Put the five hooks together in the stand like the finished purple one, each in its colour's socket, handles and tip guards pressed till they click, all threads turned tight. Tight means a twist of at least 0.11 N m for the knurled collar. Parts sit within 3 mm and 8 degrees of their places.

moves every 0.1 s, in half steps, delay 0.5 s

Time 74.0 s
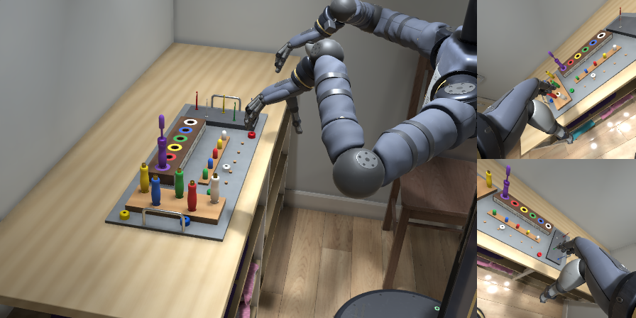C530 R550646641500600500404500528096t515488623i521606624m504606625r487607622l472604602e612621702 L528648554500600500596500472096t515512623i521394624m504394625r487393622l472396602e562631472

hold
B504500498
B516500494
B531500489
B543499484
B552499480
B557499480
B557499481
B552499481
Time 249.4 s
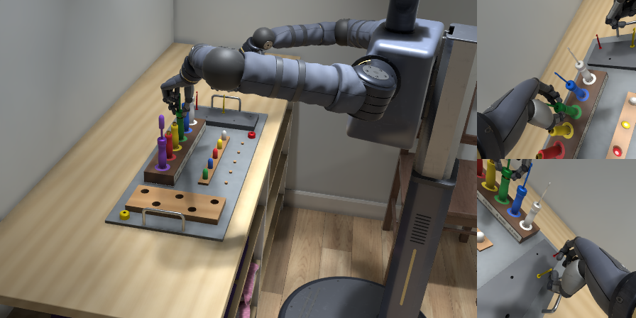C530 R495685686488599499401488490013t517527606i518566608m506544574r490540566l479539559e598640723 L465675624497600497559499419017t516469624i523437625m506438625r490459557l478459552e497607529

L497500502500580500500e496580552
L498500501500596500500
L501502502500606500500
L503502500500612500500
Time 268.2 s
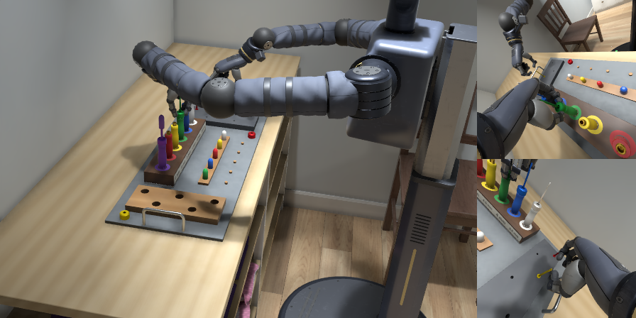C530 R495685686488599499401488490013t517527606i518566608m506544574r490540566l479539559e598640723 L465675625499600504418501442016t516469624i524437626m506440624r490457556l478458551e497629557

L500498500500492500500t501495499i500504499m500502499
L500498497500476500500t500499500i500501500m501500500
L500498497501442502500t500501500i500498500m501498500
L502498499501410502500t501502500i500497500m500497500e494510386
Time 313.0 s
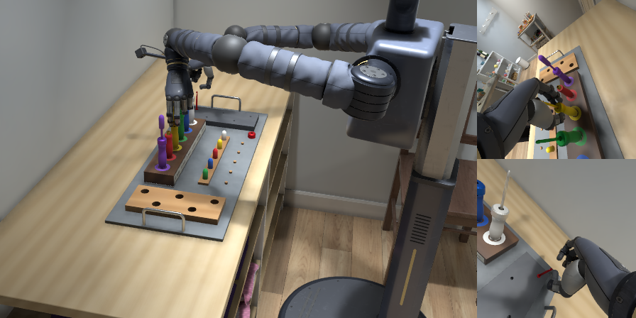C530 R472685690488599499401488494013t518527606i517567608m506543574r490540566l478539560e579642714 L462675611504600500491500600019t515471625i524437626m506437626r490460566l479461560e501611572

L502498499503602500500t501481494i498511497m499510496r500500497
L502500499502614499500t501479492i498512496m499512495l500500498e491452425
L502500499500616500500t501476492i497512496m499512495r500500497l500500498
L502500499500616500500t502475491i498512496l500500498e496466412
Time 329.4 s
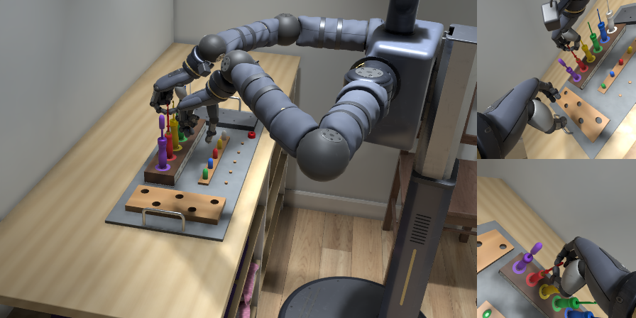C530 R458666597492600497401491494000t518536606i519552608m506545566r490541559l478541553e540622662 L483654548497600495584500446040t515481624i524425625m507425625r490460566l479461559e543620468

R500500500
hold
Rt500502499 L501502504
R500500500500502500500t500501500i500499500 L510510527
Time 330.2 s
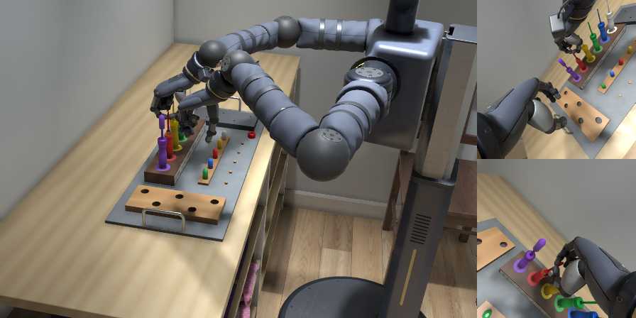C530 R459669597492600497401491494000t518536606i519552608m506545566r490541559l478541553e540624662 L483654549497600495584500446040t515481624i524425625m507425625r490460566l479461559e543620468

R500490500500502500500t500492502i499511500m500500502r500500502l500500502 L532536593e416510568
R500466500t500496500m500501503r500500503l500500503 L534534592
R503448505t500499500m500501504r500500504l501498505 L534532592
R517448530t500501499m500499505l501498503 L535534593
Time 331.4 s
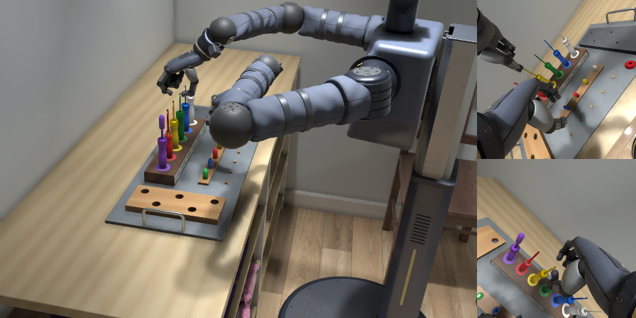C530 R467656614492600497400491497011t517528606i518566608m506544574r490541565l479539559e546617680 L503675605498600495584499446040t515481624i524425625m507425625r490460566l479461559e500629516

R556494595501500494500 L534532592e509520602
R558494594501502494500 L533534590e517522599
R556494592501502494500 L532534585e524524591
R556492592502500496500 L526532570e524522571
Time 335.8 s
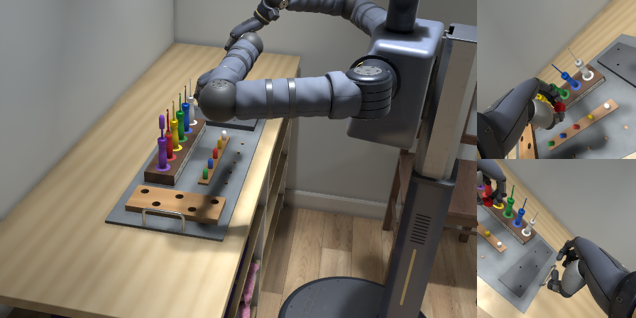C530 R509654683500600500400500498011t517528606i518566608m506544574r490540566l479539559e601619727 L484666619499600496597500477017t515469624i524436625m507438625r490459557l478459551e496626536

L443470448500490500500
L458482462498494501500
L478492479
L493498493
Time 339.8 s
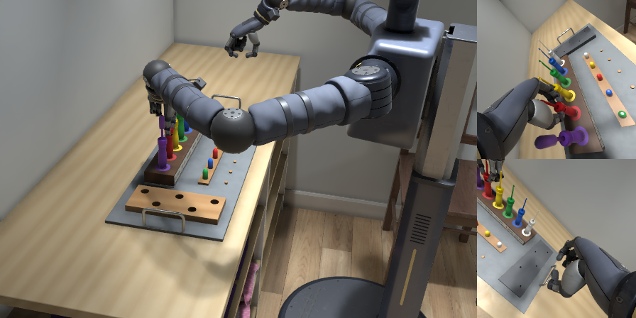C530 R509654683500600500400500498011t517528606i518566608m506544574r490540566l479539559e601619727 L460675596498600499505499400017t515469624i524436625m507438625r490458556l478458551e504630508

L498498504490410503500i500501500m500500499
L498500504490404503500i500501500
L498500504491402501500t500501500m500499500r500501501l500501501
L497498502494402499500r500501502
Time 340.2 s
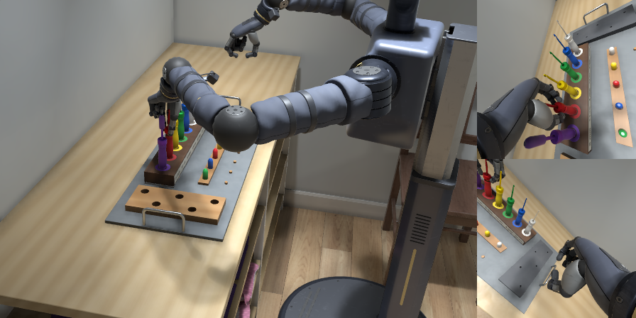C530 R509654683500600500400500498011t517528606i518566608m506544574r490540566l479539559e601619727 L460675596497600491553494416022t515472624i524434625m507435625r490458556l478458551e504627506

L497498500497420500500l500501503
L500500500500458500500i500499500m500499500r500499504l501501504
L502500499500488500500r500500504l500501502
Ll501502503
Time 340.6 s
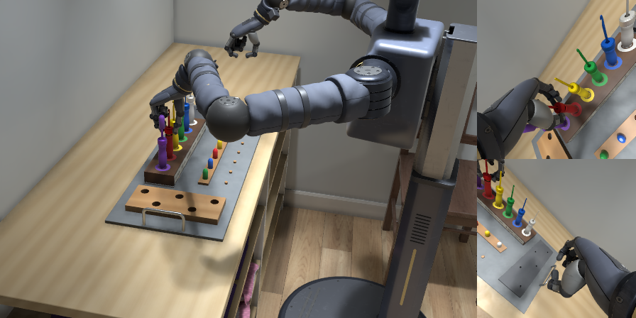C530 R509654683500600500400500498011t517528606i518566608m506544574r490540566l479539559e601619727 L460675597504599485595491471023t515472624i524434625m507435624r490458556l478459551e499626517

Lr500500502l501501503
Lt500495500i500504500m500504500r500501505l501500504
L500500500499502498500r500501504
L502500499500506500500t500495500i500504500m500504500
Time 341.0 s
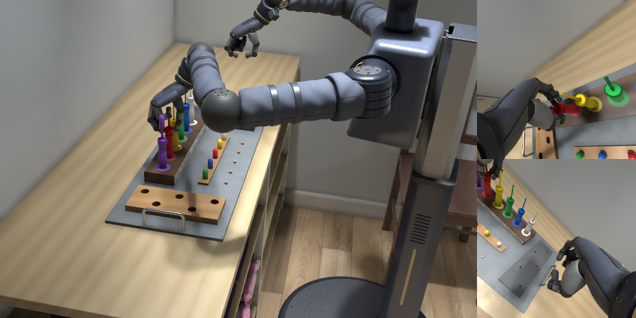C530 R509654683500600500400500498011t517528606i518566608m506544574r490540566l479539559e601619727 L460675597510599487599491508025t515473624i524433625m507434625r490459561l478460555e497627525

L500500497500514500500t500498499i500501500m499500500
L502500499500538500500t501492498i499503499m499503499r500500499l500500499e506490471
L503500500502578499500t501487496i499506498m499505498r500500497l500500497
L502500499502606499500t501484495i499507497m500506497
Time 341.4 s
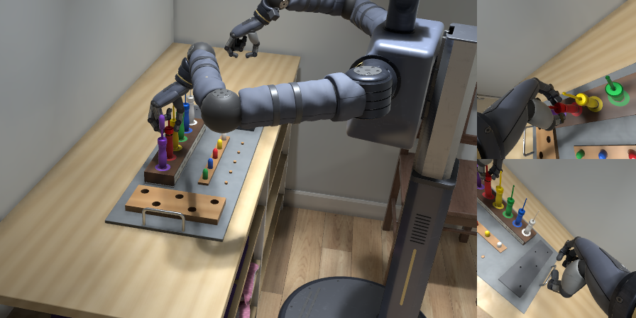C530 R509654683500600500400500498011t517528606i518566608m506544574r490540566l479539559e601619727 L460675597510599487599491507020t515471625i524435625m507436625r490460566l479461559e497627525

L503500498500614500500i499508498m500507497r500500497l501499497e523496436
L503500498501610502500t500486496r500500497l501499498e520470446
L502500499503598500500t499487496r500500497l501499498e513464466
L500500500502590499500r500500497l500500498
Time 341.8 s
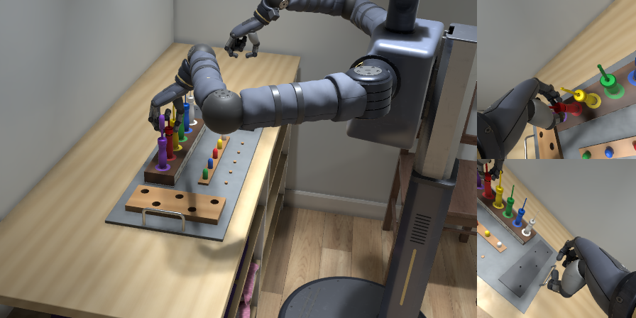C530 R509654683500600500400500498011t517528606i518566608m506544574r490540566l479539559e601619727 L460675597506599484596491475018t516469624i524436625m506437625r490460565l479461558e499626519

L500500500502588499500
L500500497502588499500r500499497l500500498
L500500497500588500500
L499500498500594500500
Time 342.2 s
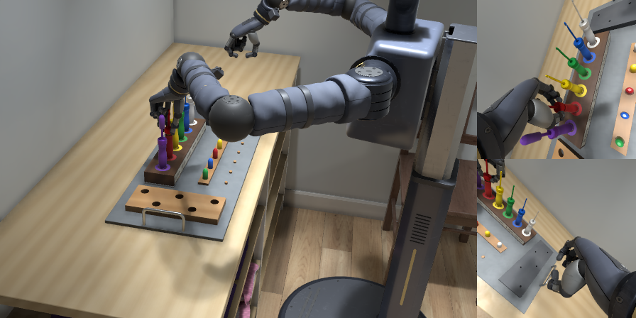C530 R509654683500600500400500498011t517528606i518566608m506544574r490540566l479539559e601619727 L460675596492598485549490413016t516468624i524436625m506437624r490460561l479460555e503622508

L499500498500604500500r499499499l500499499e477510561
L499500498501610502500
L499500498501616502500
L499502498500618500500t499487496r500499499l500499499e477494605
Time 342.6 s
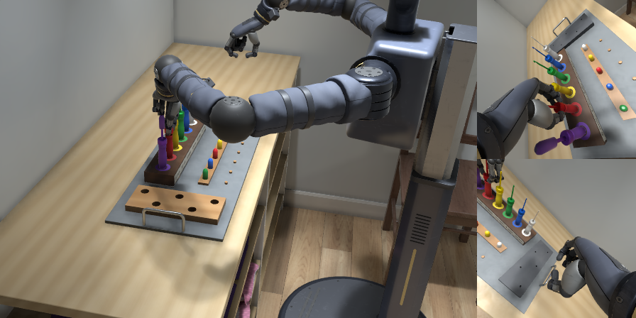C530 R509654683500600500400500498011t517528606i518566608m506544574r490540566l479539559e601619727 L460675596485599493485491402016t516468624i524436625m506437624r490459558l479460553e502625510

L497502500498616501500
L498500501498584501500
L500500500497536500500
hold
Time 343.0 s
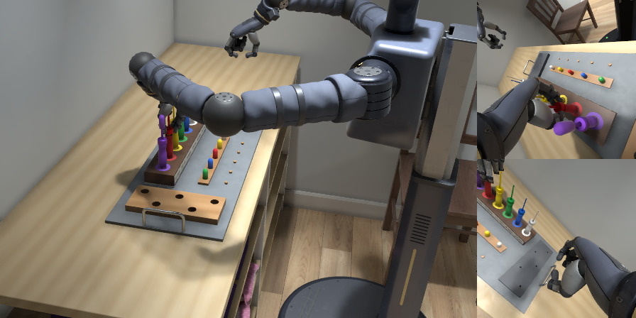C530 R509654683500600500400500498011t517528606i518566608m506544574r490540566l479539559e601619727 L460675596486599509412491453016t516468624i524437625m506437625r490459557l478459552e497627525

Lt499488496r500499499
Lt499489497i499506498m500506498
hold
L500500500500498503500t499492498i499504499m500504499
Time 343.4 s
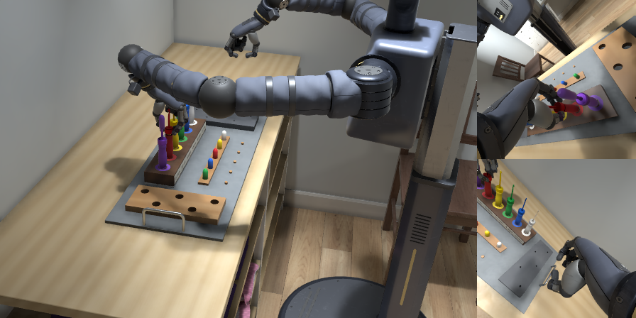C530 R509654683500600500400500498011t517528606i518566608m506544574r490540566l479539559e601619727 L460675597492599515400492500016t515468624i524437625m506437625r490458556l478458551e495625541

L500498500501488502500t500498500i500501500m500501500
L500498500500468500500t500501500i500499500m500499500
L500500500500430500500t500502500i500498500m500498500e504502440
L503500500500396500500t501502500i500497500m500498500
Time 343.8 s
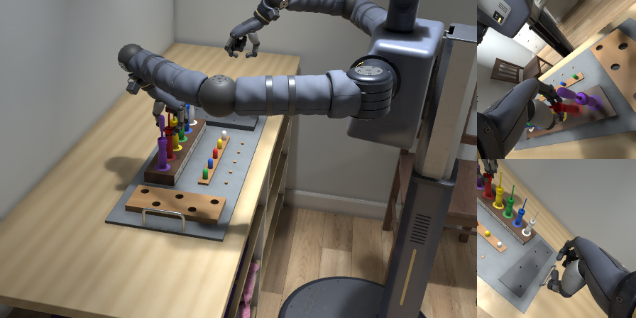C530 R509654683500600500400500498011t517528606i518566608m506544574r490540566l479539559e601619727 L460675596492599514400492500016t514468624i524437625m506437625r490457556l478458551e495625541

L504498499500384500500m500498500
L503498500500384500500e524498406
L501500502503392500500m500501500
L501500504503398500500m500501500
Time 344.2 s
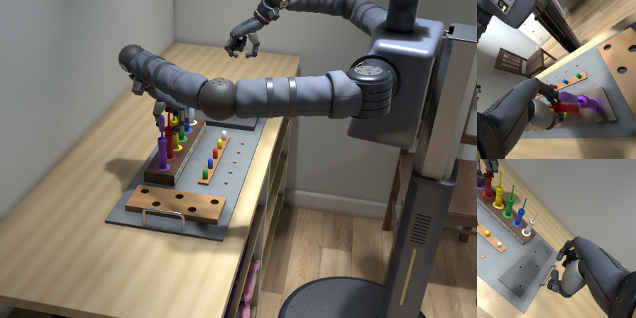C530 R509654683500600500400500498011t517528606i518566608m506544574r490540566l479539559e601619727 L459675597487599511404491472020t514470624i524435625m506435625r490457556l478458551e496626534

L501498504500404500500t500501500r500501501e517476456
L500498503500410500500l500500501
L501500502501412502500
L501500502501414502500
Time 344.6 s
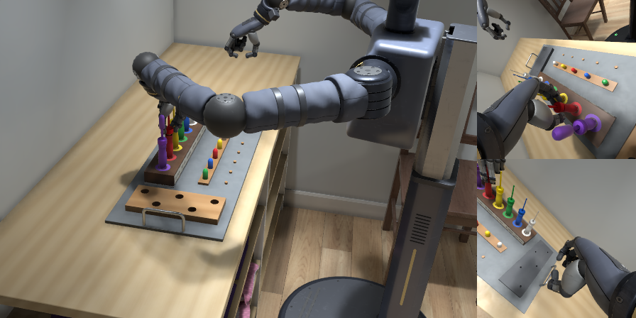C530 R509654683500600500400500498011t517528606i518566608m506544574r490540566l479539559e601619727 L460675596483599497458490410023t515471624i524433625m506434625r490457556l478458551e501626514

Re501500502 L500500503500414500500m500499500r500500503l500501501e495516511
L497500502500408500500
L496502501500400500500r500500503l500500501
L497500502500392500500l501500501
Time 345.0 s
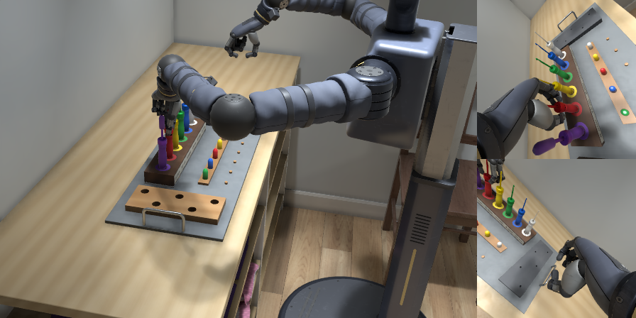C530 R509654683500600500400500498011t517528606i518566608m506544574r490540566l479539559e601619727 L460675596490599486534491406024t515472624i524433625m506434625r490458557l478458552e503621507

L498500501500386500500t500501500r500500502l501500501
L497498500498398501500l501502503e480500571
L497498500498442501500r500500502l501502503
L500500500499480498500r500500502l500501502
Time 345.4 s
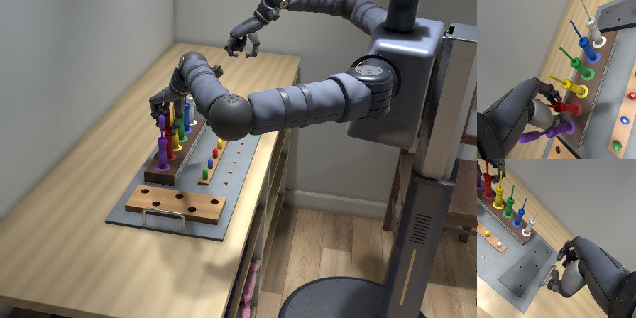C530 R509654683500600500400500498011t517528606i518566608m506544574r490540566l479539559e601619727 L460675596499599483582491443024t515472624i524433625m506433625r490458559l478459553e501623512

L500502497499496498500r500500502l500500502
Lr500500502l500500502
L501500502500502500500t500495500i499505500m501505500r500501503l500500503
hold
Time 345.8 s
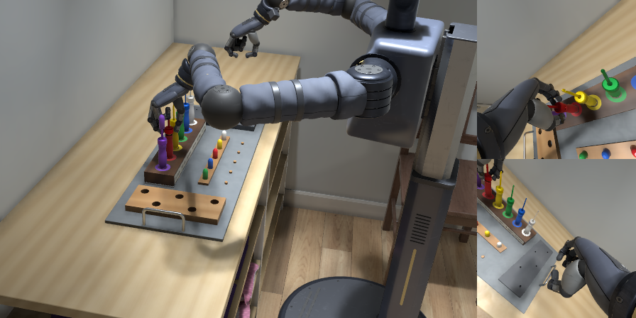C530 R509654683500600500400500498011t517528606i518566608m506544574r490540566l479539559e601618727 L460675597509599487599491507025t515473624i524433625m506433625r490458562l479461556e497624525

L501500502500506500500t500495500i500505500m500505500r500501502
L502500499500514500500t501497499i500502499m500501499
L502500499500530500500t501491497i499504498m499504498r500500498l501500498
L503500500500568500500t501485495i498507497m500506496r500500497
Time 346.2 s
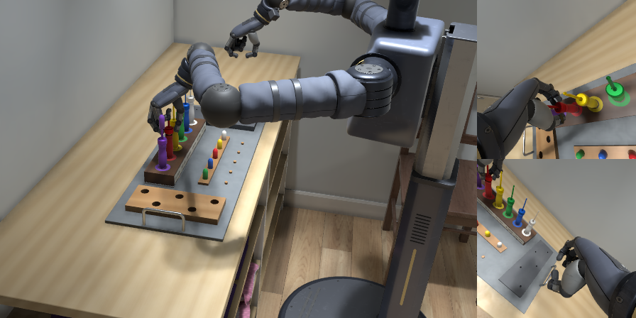C530 R509654683500600500400500498011t517528606i518566608m506544574r490540566l479539559e601618727 L460675597510599487599491508023t515472624i524434625m506434625r490459564l478461558e497624526

L504500499500602500500l501500497
L503500498502614499500i499508498m500507498r500500497e524494431
L503500498502610499500m500507498r500500497l501500498e520472446
L503498498500598500500l500500498e513462463
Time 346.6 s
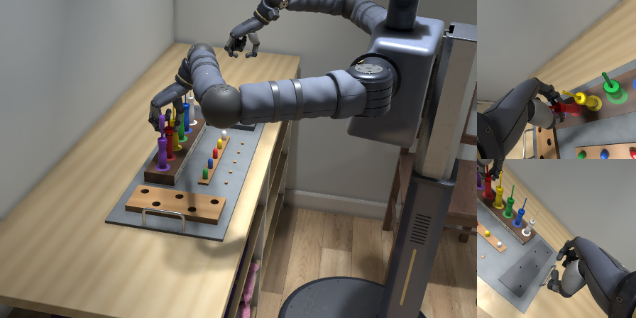C530 R509654683500600500400500498011t517528606i518566608m506544574r490540566l479539559e601618727 L460675597508599486600491496018t516470624i524436625m506437625r490460566l478461559e498624523

L500500497500588500500r500500497l500500498
L500500497502584499500
L500500497502584499500t500486496r500500497l500499498
L500500497500586500500
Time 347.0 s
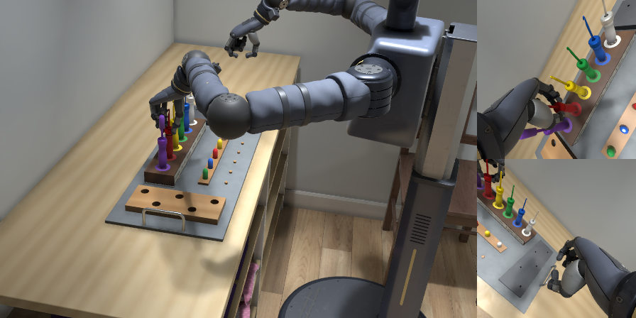C530 R509654683500600500400500498011t517528606i518566608m506544574r490540566l479539559e601618727 L460675597496599483566490426016t516468624i524436625m506437625r490460562l479460556e502622510

L500500497500590500500e486510532
L500500497500596500500t499487496r499499499l500499498
L498500497500602500500
L499500498500610500500
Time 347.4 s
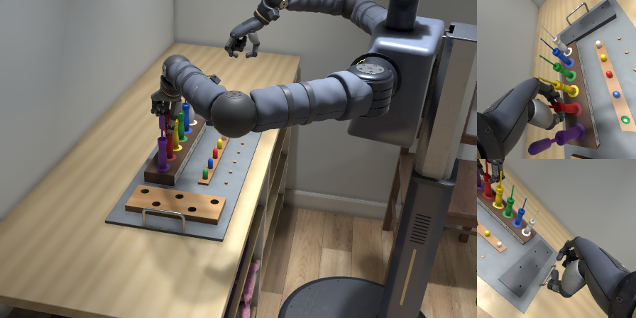C530 R509654683500600500400500498011t517528606i518566608m506544574r490540566l479539559e601618727 L460675596487599490507490401016t516468624i524437625m506437625r491460559l479460553e503621508

L499500498501616502500r500499499e476498596
L497500500500620500500
L497500500498604501500
L500500500498558501500r500498499
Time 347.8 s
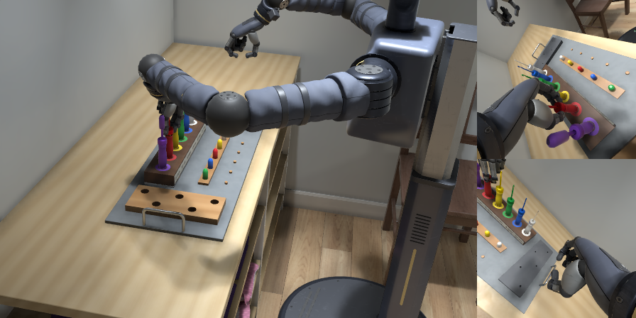C530 R509654683500600500400500498011t517528606i518566608m506544574r490540566l479539559e601618727 L460675596484599501440491420016t515468624i524437625m506437625r490459557l478459551e499625518

L500500500498518501500
hold
hold
hold
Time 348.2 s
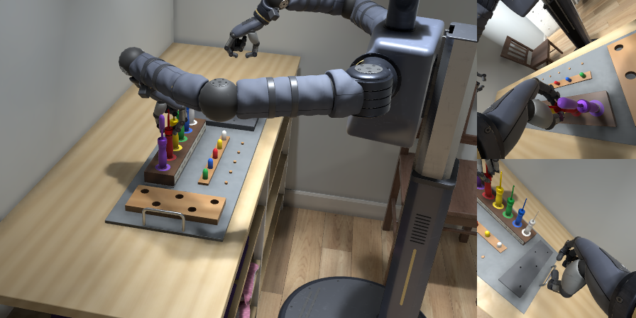C530 R509654683500600500400500498011t517528606i518566608m506544574r490540566l479539559e601618727 L460675596490599514401491492016t515468624i524437625m506437625r490458556l478459551e495624538

L500498500498490501500t500488496i499506498
L500498500500474500500t500495499i499503499m500503499
L502498499500438500500t500501500i500499500m500499500e507502441
L502498499500402500500t501502500i500498500m500498500
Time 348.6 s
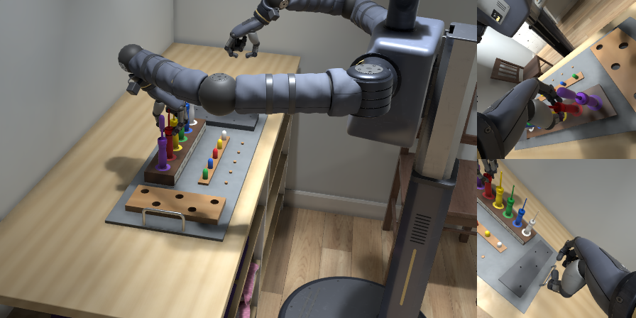C530 R509654683500600500400500498011t517528606i518566608m506544574r490540566l479539559e601618727 L460675596491599514400491500016t515468624i524437625m506437625r490457556l478459551e495624541

L503500500500386500500t501503500i500497500m500497500e520500397
L503500500501382502500
L501498502501388502500
L502500503502398499500e522484438
